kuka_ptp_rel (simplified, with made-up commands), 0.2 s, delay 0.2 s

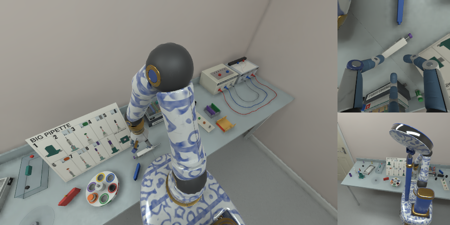R joints 10 19 26 139 -21 25 11, 353 71 918, 1 0 -100, 93 38 1, 50, tips 0 -33 146, 29 16 146, -29 17 146. Torso joints 580. Base. Camera 5 112 1598, 53 -32 -78, -52 -86 0

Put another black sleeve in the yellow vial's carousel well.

PTP_REL {A1 7.05, A2 1.69, A3 -0.89, A4 -3.04, A5 -0.51, A6 1.45, A7 -4.71}
GRIP(50.0)
